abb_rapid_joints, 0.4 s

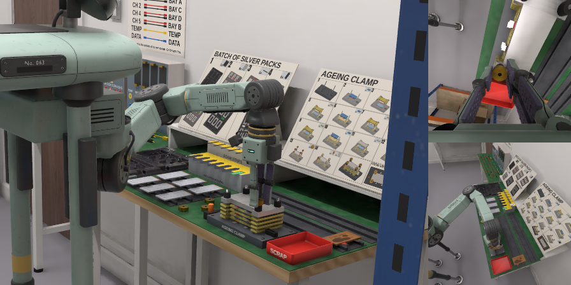R joints -41 100 70 124 70 101 168, 568 -144 909, 0 0 -100, 97 26 0, 24. Torso joints 584. Base. Camera -547 -1298 1424, 63 74 -23, 77 -64 4
MoveAbsJ [-40.7,99.8,69.8,123.9,70.4,100.9,168.4], vmax, fine, tool0;
g_MoveTo 23.9;
Set_torso [583.7];
Set_base [0.0,0.0,0.0];

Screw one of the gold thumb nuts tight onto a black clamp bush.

MoveAbsJ [-40.5,99.8,69.8,123.9,70.4,100.9,168.2], vmax, fine, tool0;
g_MoveTo 38.9;
Set_base [-0.2,0.2,0.0];
